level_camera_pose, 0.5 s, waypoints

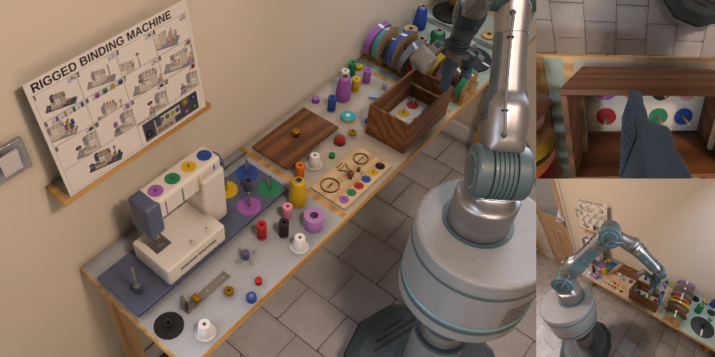R 558 1168 1467, -5 100 -3, -84 -6 -55, 78. Base. Camera 1341, 0 74 68, 100 0 0
R639792617495600497416494445078 B500500500

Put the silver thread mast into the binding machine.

R602795607484598490422481440010
